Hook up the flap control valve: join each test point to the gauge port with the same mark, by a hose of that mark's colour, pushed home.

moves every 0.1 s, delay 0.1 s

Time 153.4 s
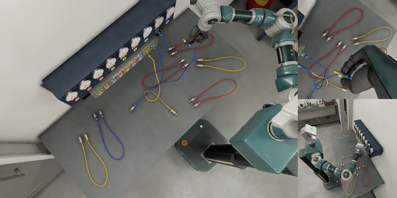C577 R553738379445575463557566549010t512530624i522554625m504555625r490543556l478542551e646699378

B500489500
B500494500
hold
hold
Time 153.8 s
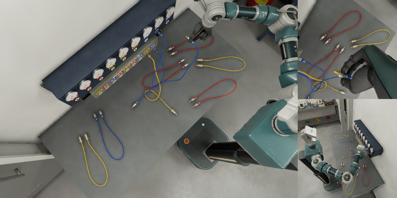C577 R557738382445575463557566549010t512530624i522554625m504555625r490543556l478542551e649699382

hold
hold
hold
R497508505
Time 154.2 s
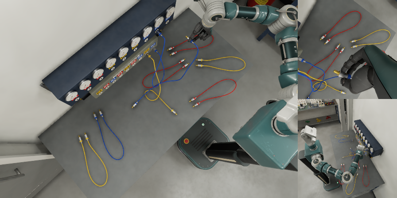C577 R556737382445575463557566549010t512530624i522554625m504555625r490543556l478542551e650699382

R492516511
R486522518
R483521521
R483516519
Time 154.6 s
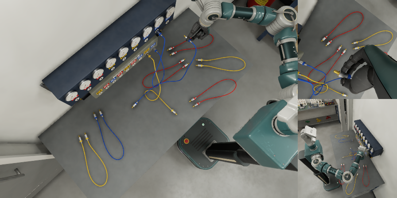C577 R554743386445575463557566549010t512530624i522554625m504555625r490543556l478542551e647701382

R486511514
R492504507t504528490i498484493
hold
hold
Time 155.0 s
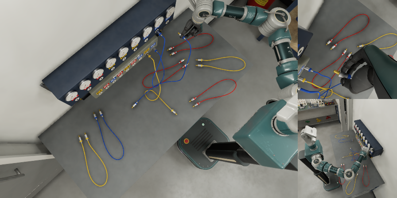C577 R548748393445575463557566549010t512529624i522554625m504555625r490543556l478542551e641703381

R501499498
hold
R496500502501502500500
R490500509503505500500
